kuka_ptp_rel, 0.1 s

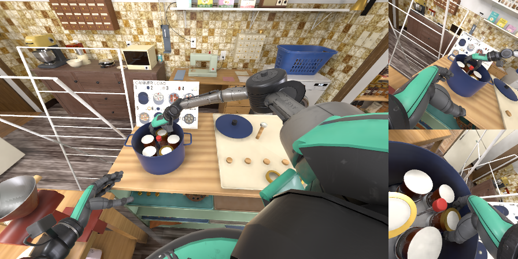R joints 88 40 -113 77 96 -25 -21, 594 -158 104, 16 -10 -98, 60 80 2, 61, tips 15 10 125, 23 85 125, 6 86 125, -10 43 56, -22 42 51. L joints -25 26 -9 133 47 -38 44, 354 56 169, 11 -88 -47, -99 -13 0, 90, tips 15 6 124, 21 -100 125, 4 -100 125, -13 -100 122, -28 -100 105. Torso joints 395. Base. Head -32 42. Camera 77 -44 599, 62 -39 -68, -52 -85 1

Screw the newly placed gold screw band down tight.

R: GRIP(50.7)
R: SET_thumb({thumb_x -1.0, thumb_y -17.0, thumb_z 1.0})
R: SET_index({index_x 1.0, index_y 8.0, index_z 0.0})
R: SET_middle({middle_x 0.0, middle_y 8.0, middle_z 2.0})
